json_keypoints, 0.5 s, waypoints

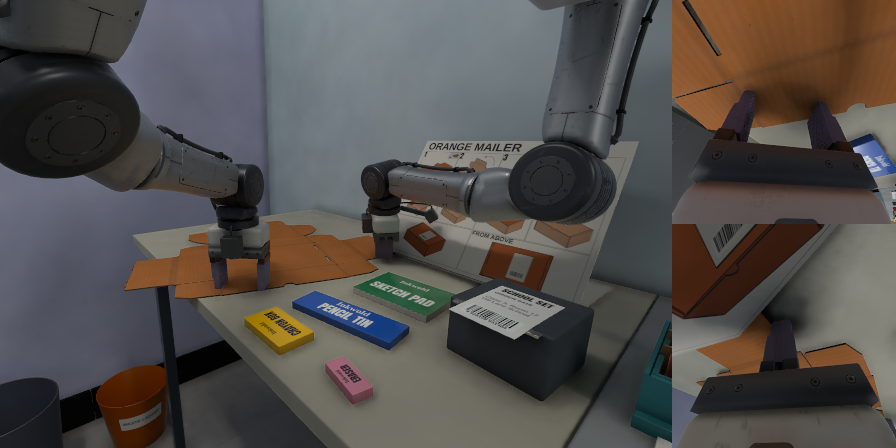R 380 -227 17, 10 -18 -98, -71 67 -19, 0. L 455 87 15, 1 -1 -100, -74 -67 0, 67. Base. Camera -85 368 260, 70 -67 -23, -69 -72 1
{"right": {"points": [368.4, -206.3, 135.0, 387.1, -234.1, 19.4, 372.9, -220.7, 15.6]}, "left": {"points": [453.7, 88.2, 134.9, 422.1, 57.8, 15.0, 487.0, 116.3, 14.9]}, "base": [0.0, 0.0, 0.000]}

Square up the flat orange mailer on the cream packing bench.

{"right": {"points": [362.8, -208.9, 124.7, 379.3, -238.1, 9.0, 364.7, -224.4, 5.3]}, "left": {"points": [447.3, 65.9, 146.2, 413.4, 37.8, 26.3, 480.1, 94.6, 26.1]}}
